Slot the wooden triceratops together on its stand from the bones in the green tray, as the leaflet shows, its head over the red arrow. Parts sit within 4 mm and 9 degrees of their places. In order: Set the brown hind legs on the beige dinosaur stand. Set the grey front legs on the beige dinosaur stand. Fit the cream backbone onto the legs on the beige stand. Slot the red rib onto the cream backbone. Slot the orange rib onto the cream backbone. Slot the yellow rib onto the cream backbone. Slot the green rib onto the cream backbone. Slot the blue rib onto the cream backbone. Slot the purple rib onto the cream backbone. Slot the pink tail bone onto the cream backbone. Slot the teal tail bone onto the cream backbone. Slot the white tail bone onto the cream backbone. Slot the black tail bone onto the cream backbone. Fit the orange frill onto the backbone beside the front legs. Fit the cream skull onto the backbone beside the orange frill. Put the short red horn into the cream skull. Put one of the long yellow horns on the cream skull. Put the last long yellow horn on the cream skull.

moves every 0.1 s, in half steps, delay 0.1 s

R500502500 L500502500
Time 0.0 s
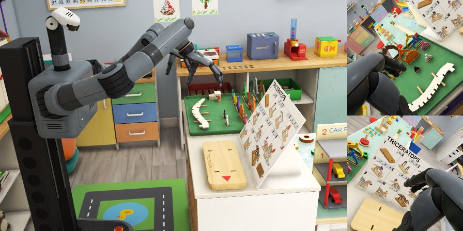C524 R522623608500600500599500487096t517487622i529606624m506607625r482607621e449596537 L499642702500600501401500513096t517513622i529394623m506393625r482393621e414652739

R500498500 L500498500
R500486500e500482500 L500486500e503482500
R498472499e500466500 L500472500e502466501
R498458499e499456502 L498458499e502454501
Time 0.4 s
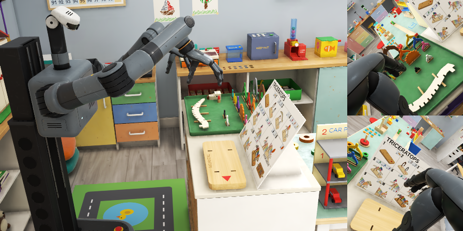C524 R522620608500600500599500487096t517487622i529606624m506607625r482607621e449593537 L499638702500600501401500513096t517513622i529394623m506393625r482393621e414648739

R498448499e499452504 L497448500e507448501
R500450500e499450504 L500450500e507450501
R500460500e499454502 L500460500e504454501
R500464500e500458500 L500464500e502458501
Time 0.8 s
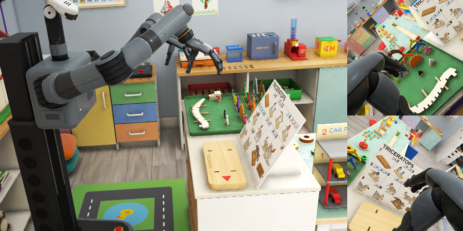C524 R522609608500600500599500487096t517487622i529606624m506607625r482607621e449583538 L499628702500600501401500513096t517513622i529394623m506393625r482393621e414638739

R500464500e500460500 L500464500e502458501
R500464500e500460500 L498464499e502458501
R498464499e500460500 L498464499e502458501
R500464500e500458500 L500464500e503458500
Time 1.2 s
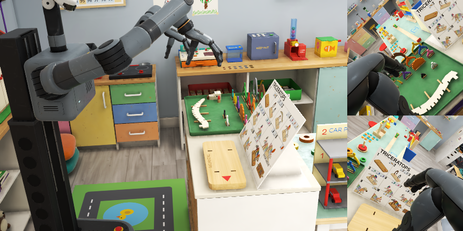C524 R522601608500600500599500487096t517487622i529606624m506607625r482607621e449575538 L499619702500600501401500513096t517513622i529394623m506393625r482393621e414630739

R500466500e500458500 L500466500e500458500
R500472500e501460498 L500472500e497462500
R498486499 L500486500
hold
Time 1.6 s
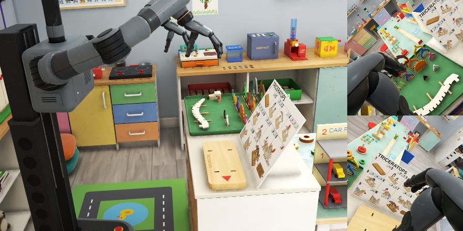C524 R522595608500600500599500487096t517487622i529606623m506607625r482607621e449568537 L499613702500600501401500513096t517513622i529394623m506393625r482393621e414624739

R500504500
hold
hold
hold
B500500502
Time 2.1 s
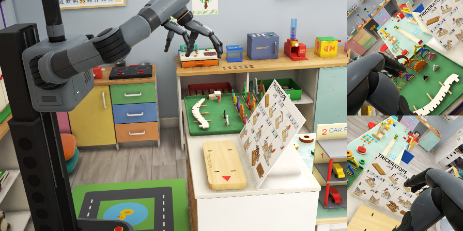C524 R522595608500600500599500487096t517487622i529606623m506607625r482607621e449568537 L499613702500600501401500513096t517513622i529394623m506393625r482393621e414623739

B500500508
B500500517
B500500526
R499502504 L497502503 B500500533
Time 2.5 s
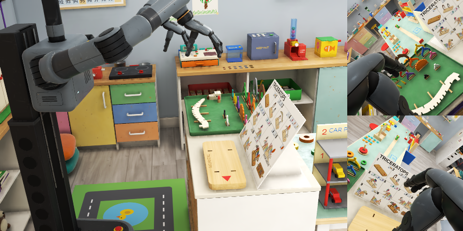C524 R522595611500600500599500489096t517487622i529606623m506607625r482607621e451568539 L497613705500600501401500511096t517513622i529394623m506393625r482393621e411623740

L497502503 B500500540
B501500546
R500500500 L499502502 B501500552
B500500558
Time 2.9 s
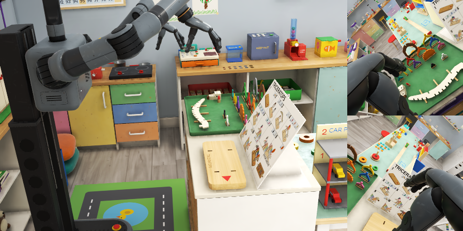C524 R522595629500600500600500501096t517487622i529606623m506607625r482607621e460568549 L487613719500600501400500499096t517513622i529394623m506393625r482393621e397623744

R499502502 B500500563
B501500568
B501500573
R502502501 L500502500 B500500577
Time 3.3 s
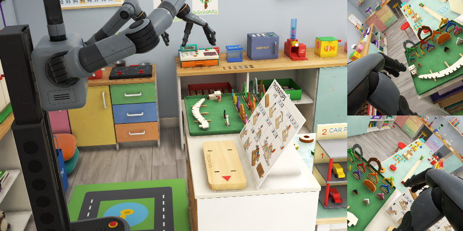C524 R519595656500600500598500519096t517487622i529606623m506607625r482607621e472568566 L467613739500600501402500481096t517513622i529394623m506393625r482393621e374623747

B500500581
R497500500 B501500583
B501500585
L497502500 B501500585
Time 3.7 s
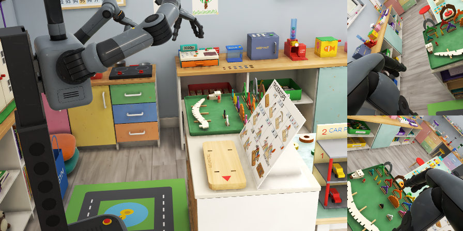C524 R506595690500600500591500542096t517487622i529606623m506607625r482607621e482568592 L436613758499600501409500459096t517513622i529394623m506393625r482393621e345623744

B501500585
B500500585
B500500585
B501500582
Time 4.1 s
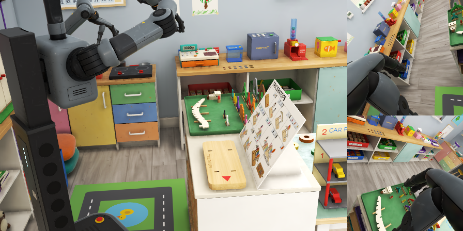C524 R482595726500600500576500566096t517487622i529606623m506607625r482607621e485568628 L395614771499600500424500435096t517513622i529394623m506393625r482393621e308624729

B501500580
L503502500 B500500576
B500500572
B501500567
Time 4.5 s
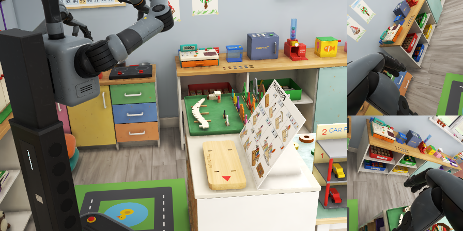C524 R454595749500600500558500581096t517487622i529606623m506607625r482607621e481568654 L360614772499600500442500419096t517513622i529394623m506393625r482393621e285624712

B501500561
B501500557
B500500550
R501502498 B500500543
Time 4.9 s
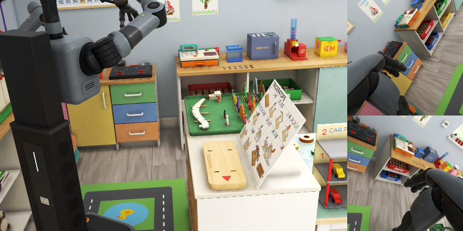C524 R430595761500600500543500590096t517487622i529606623m506607625r482607621e474568672 L333614768499600500457500410096t517513622i529394623m506393625r482393621e271624696

L501500498 B500500536
R503502497 B500500530
L504502501 B500500522
R503502500 B500500514
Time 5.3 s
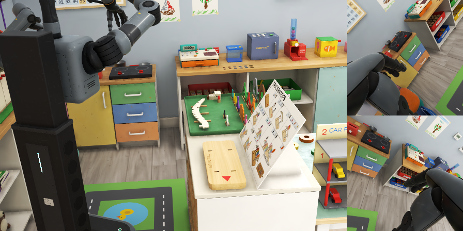C524 R415595766500600500533500594096t517487622i529606623m506607625r482607621e469568681 L318613763499600500467500406096t517513622i529394623m506393625r482393621e264623687

R506502500 L503502500
B504500501
B511500499
B519500500
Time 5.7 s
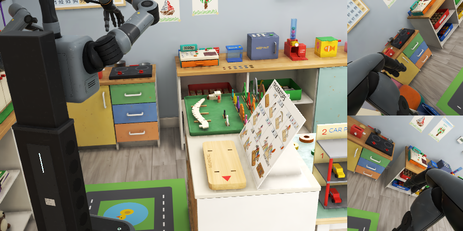C524 R413595767500600501531500595096t517487622i529606623m506607625r482607621e469568684 L316613762499600500468500405096t517513622i529394623m506393625r482393621e264623687

B528500500
B536500500
B544500500
B550500501
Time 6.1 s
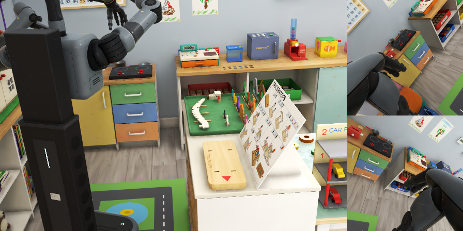C524 R417595780500600500531500595096t517487622i529606623m506607625r482607621e474568698 L320613775499600500468500405096t517513622i529394623m506393625r482393621e269623701

B556500501
R500504503 B561500501
B565500500
B568500500
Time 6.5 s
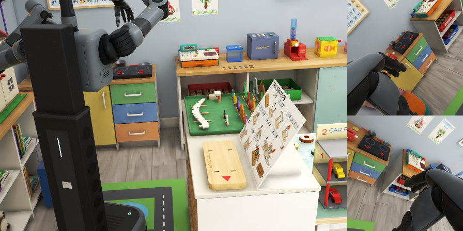C524 R425595804500600500531500595096t517487622i529606623m506607625r482607621e482568722 L328613799499600500469500405096t517513622i529394623m506393625r482393621e277623726

L502502501 B570500500
B571500501
B570500501
B568500501
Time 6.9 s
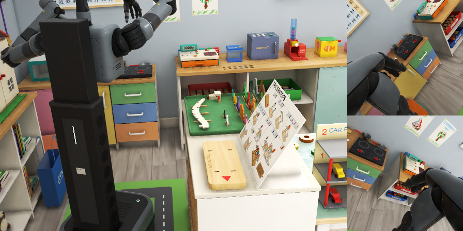C524 R433595829500600500531500595096t517487622i529606623m506607625r482607621e489568744 L336613824499600500469500405096t517513622i529394623m506393625r482393621e284623747

B566500501
B561500501
B557500500
B551500500
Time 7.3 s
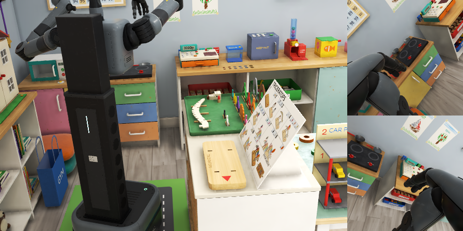C524 R442595857500600500531500595096t517487622i529606623m506607625r482607621e497568771 L345614851499600500469500405096t517513622i529394623m506393625r482393621e292623774

B545500500
B537500500
B529500500
B520500500
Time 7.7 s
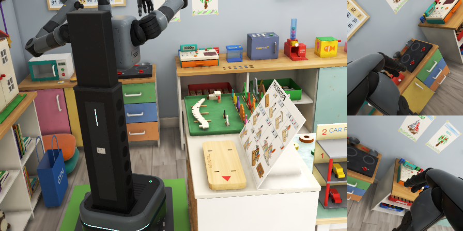C524 R448595876500600500531500595096t517487622i529606623m506607625r482607621e503568790 L351614870499600500469500405096t517513622i529394623m506393625r482393621e298623793

B511500500
B504500499
B501500494
B500500486
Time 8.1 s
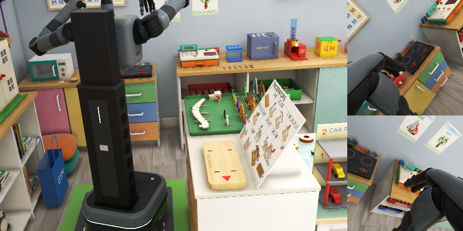C524 R450595881500600500531500595096t517487622i529606623m506607625r482607621e506568795 L353613875499600500469500405096t517513622i529394623m506393625r482393621e301623799

B500500476
B501500468
R506502500 L504502501 B502500460
B502500454
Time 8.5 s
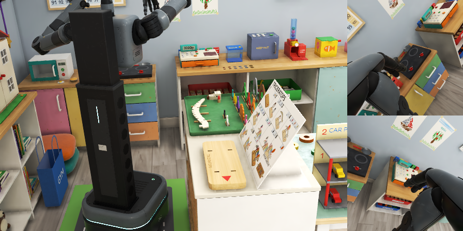C524 R460595877500600500538500593096t517487622i529606623m506607625r482607621e511568787 L363613879499600500462500408096t517513622i529394623m506393625r482393621e307623808

L503502500 B502500447
R501502498 B502500442
B503500436
B503500431
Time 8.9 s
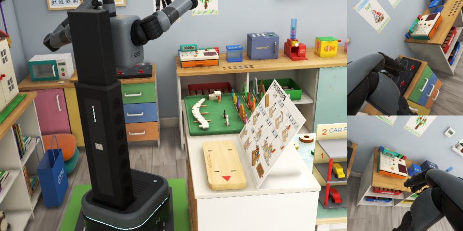C524 R484595868500600500552500585096t517487622i529606623m506607625r482607621e519568770 L388613886499600500447500415096t517513622i529394623m506393625r482393621e321623826

L503502500 B503500425
R503502497 B503500422
B503500419
B503500417
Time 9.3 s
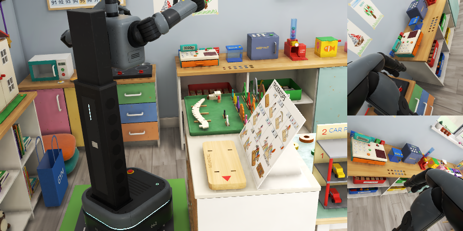C524 R512595849500600500570500571096t517487622i529606623m506607625r482607621e525568745 L423614888499600500430500429096t517513622i529394623m506393625r482393621e345623845

B503500415
B504500415
B504500415
B504500417
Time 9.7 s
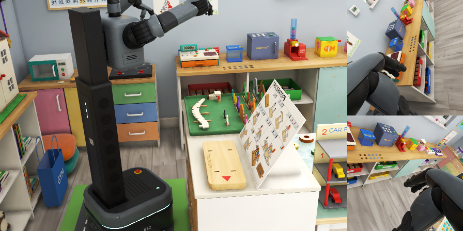C524 R538595821500600500586500552096t517487622i529606623m506607625r482607621e524568717 L462613881499600501414500448096t517513622i529394623m506393625r482393621e375623859

B503500418
B503500422
B503500425
B503500430
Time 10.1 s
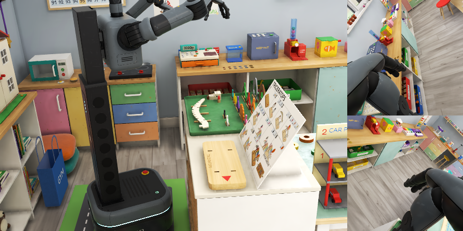C524 R556595789500600500595500530096t517487622i529606623m506607625r482607621e518568692 L495613866499600501405500470096t517513622i529394623m506393625r482393621e406623864

B503500435
B503500442
R499502502 L497502500 B502500448
B502500455
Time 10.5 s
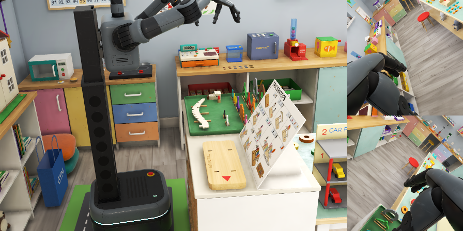C524 R564595765500600500599500514096t517487622i529606623m506607625r482607621e511568678 L517613850500600501401500487096t517513622i529394623m506393625r482393621e425623864

B501500463
L499502502 B501500471
R499502502 B501500479
L497502503 B501500487
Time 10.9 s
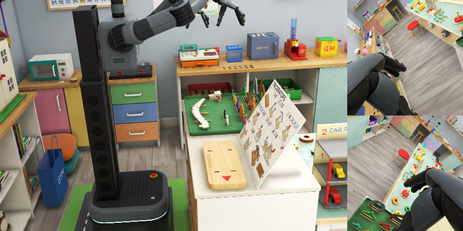C524 R566595747500600500600500502096t517487622i529606623m506607625r482607621e504568667 L530613837500600501400500498096t517513622i529394623m506393625r482393621e440623862

R499502504
hold
hold
hold
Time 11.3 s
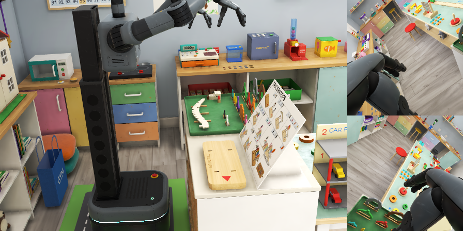C524 R566595744500600500600500500096t517487622i529606623m506607625r482607621e503568665 L532613835500600501400500501096t517513622i529394623m506393625r482393621e443623861

hold
hold
hold
Rr501492501
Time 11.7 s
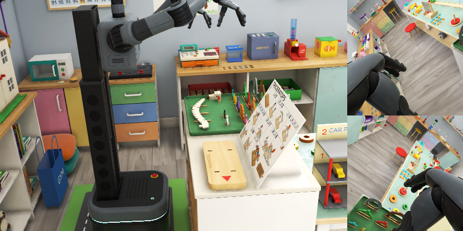C524 R566595744500600500600500500096t517487622i529606623m506607625r482607621e503568665 L532613835500600501400500501096t517513622i529394623m506393625r482393621e443623861

Rr503463497
Rr505438472
Rr504445451
Rr502470454
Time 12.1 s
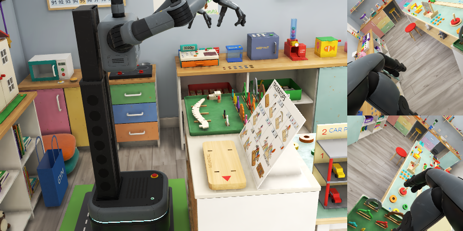C524 R566595744500600500600500500096t517487622i529606623m506607625r487547597e503568665 L532613835500600501400500501096t517513622i529394623m506393625r482393621e443623861

hold
Rr500499492
Rr500500495
R499502502r500501495
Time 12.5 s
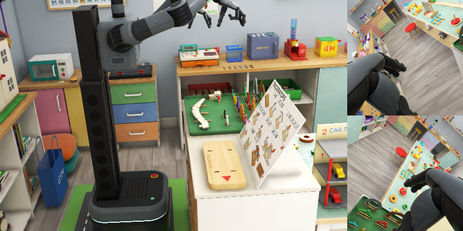C524 R566595745500600500600500500096t517487622i529606623m506607625r487540570e503568665 L532613835500600501400500501096t517513622i529394623m506393625r482393621e443623861

R498504509506500502500
R496508523517502504500
R493514539529502506500e504512498
R487514555541504511500e506516500
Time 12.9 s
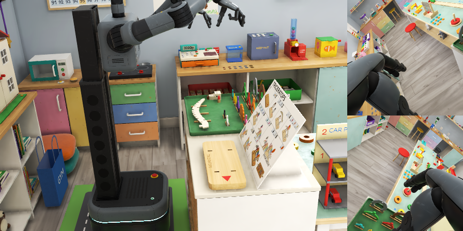C524 R565596750497599512600503499096t517487622i529606623m506607625r487541566e503570665 L532613835500600501400500501096t517513622i529394623m506393625r482393621e443623861

R483508569552508519500e508526499
R481502581564512526500e508534497
R480490588576516534500e510540498
R480474588587522543500e510548495
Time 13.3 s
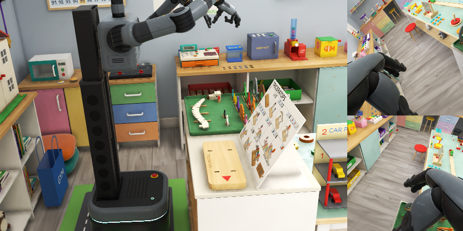C524 R561596765485586548598519496096t517487622i529606623m506607625r487541566e505574665 L532613835500600501400500501096t517513622i529394623m506393625r482393621e443623861

R485454582596528554500e510554495
R497434568603534567500e508558497
R516416546608538580500e505566494
R542408515613542592500e504570493
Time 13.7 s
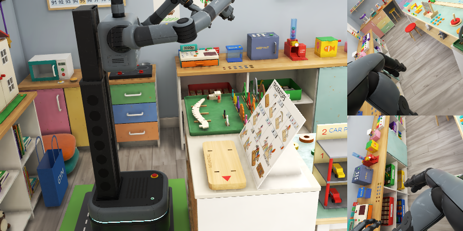C524 R560579784479512597575566508096t517487622i529606623m506607625r487541566e507589665 L532613835500600501400500501096t517513622i529394623m506393625r482393621e443623861

R572412480619544604500e500572494
R602428440621544614500e494576492
R627458401623542621500e491574492
R644504368626542626500
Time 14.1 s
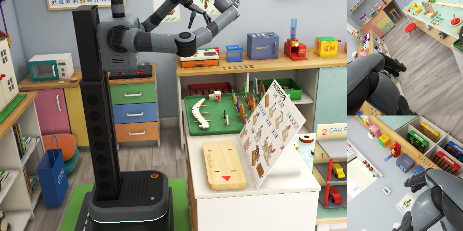C524 R583561772535437569519577561096t517487622i529606623m506607625r487541566e506604663 L532613835500600501400500501096t517513622i529394623m506393625r482393621e443623861

R651554345629542629500
R635592352630538628500
R604612381631534620500
R570608418625532607500
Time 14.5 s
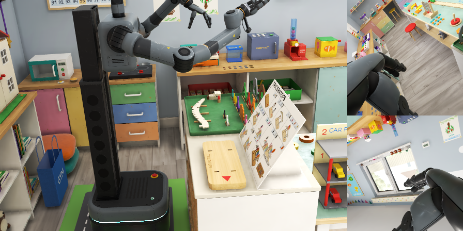C524 R611575743593463505499510599096t517487622i529606623m506607625r487541566e503617663 L532613835500600501400500501096t517513622i529394623m506393625r482393621e443623861

R544604446612532596500e496536539
R523606464602532590500e497526537
R504616480595532586500e495526540
R488622495584530583500e493526539
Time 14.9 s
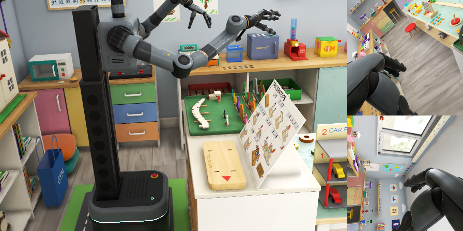C524 R619604731586549485545444569096t517487622i529606623m506607625r487541566e501628673 L532613835500600501400500501096t517513622i529394623m506393625r482393621e443623862

R479626485573530578500
R477638446559536572500
R474642417548538567500
R465634415539534562500e474538499
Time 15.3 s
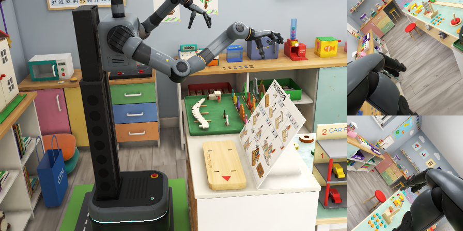C524 R613634722544590501586457527096t517487622i529606623m506607625r487541566e497636676 L532614835500600501400500501096t517513622i529394623m506393625r482393621e443623862

R461614432532528551500e476534503
R461592451525524542500
R466570466517518533500
R475548476512512523500
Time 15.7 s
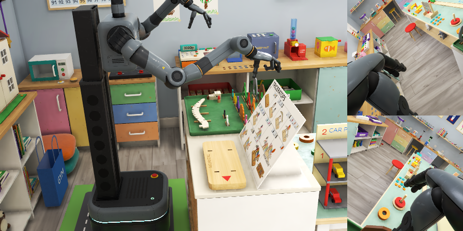C524 R605654711516598514598483506096t517487622i529606623m506607625r487541566e493642676 L532613835500600501400500501096t517513622i529394623m506393625r482393621e443623861

R486526485507506514500
R495512493
hold
hold
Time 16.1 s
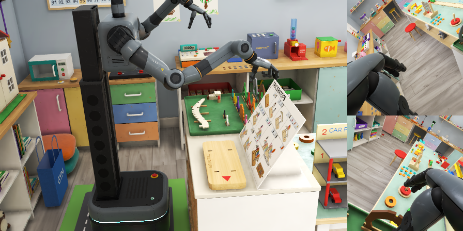C524 R602659709509598518600491501096t517487622i529606623m506607625r487541566e491643676 L532613835500600501400500501096t517513622i529394623m506393625r482393621e443623861

R500500500
hold
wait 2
R500502497
hold
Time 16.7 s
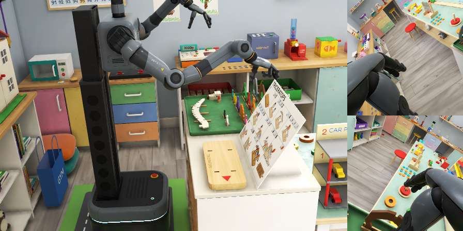C524 R602659709509598518600491501096t517487622i529606623m506607625r487541566e491643675 L532613835500600501400500501096t517513622i529394623m506393625r482393621e443623861

hold
hold
Rt500505501i499495501m500494500
Rt500511502i499489501m500489500
Rt500513502i499489501m500488500
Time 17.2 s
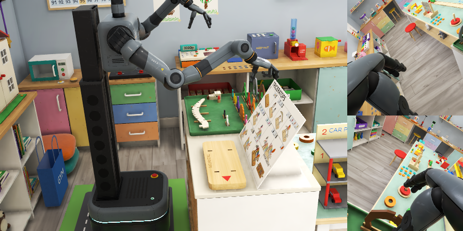C524 R602659708509598518600491501096t517489622i529603624m506604625r487541566e491643675 L532613835500600501400500501096t517513622i529394623m506393625r482393621e443623861

Rt500512501i499488500m500488500
Ri499488500m500488500
Ri499489500m500488500
Rt500503498i499489500m500488500
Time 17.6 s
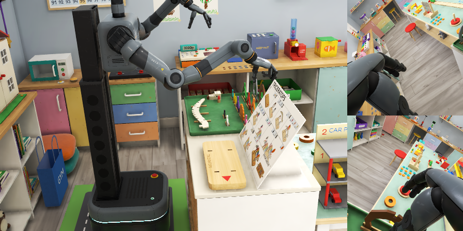C524 R602659708509598518600491501068t517503625i527587625m506588625r487541566e491643675 L532613835500600501400500501096t517513622i529394623m506393625r482393621e443623861

Rt500508499i499488500m500488500
Rt500511500i499488500m500488500
Rt500512500i500495500m500495500
Rt500511500i500496500m500495500
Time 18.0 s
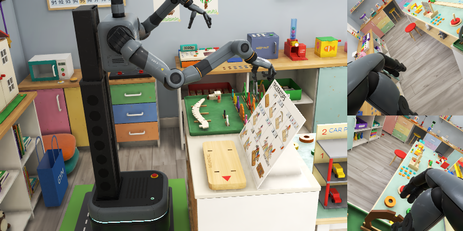C524 R602659709509598518600491501043t517513624i526572625m506573625r487541566e491643675 L532613835500600501400500501096t517513622i529394623m506393625r482393621e443623861

Rt500506500i500499500m500499500
Rt500504499i500494499m500494499
Rt500501500i500499500m500499500
Rt500501500i500499500
